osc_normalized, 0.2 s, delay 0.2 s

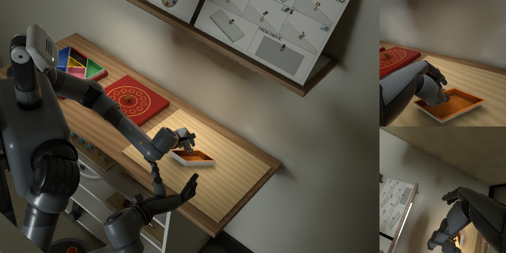R 354 -317 406, 53 84 13, 82 -48 -31, 96, tips 17 -13 122, 29 106 123, 6 107 125, -18 107 121. L 623 29 57, 51 -20 -84, -34 -94 1, 20, tips 17 -29 124, 25 -65 125, 6 -64 124, -13 -40 67. Base. Camera -78 -1035 1399, 39 61 -69, 89 -44 12

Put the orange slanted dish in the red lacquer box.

[0.000, 0.000, 0.000, 0.000, 0.000, 0.000, -1.00, 0.000, 0.000, 0.000, 0.000, 0.000, 0.000, 0.000, 0.000, 0.000, 0.000, 0.000, 0.000, 0.001, -0.001, -0.037, 0.000, 0.000, 0.000, 0.59, 0.000, 0.000, 0.000, 0.000, 0.000, 0.000, 0.000, 0.000, 0.000, 0.000, 0.000, 0.000, 0.000, 0.000, 0.000]
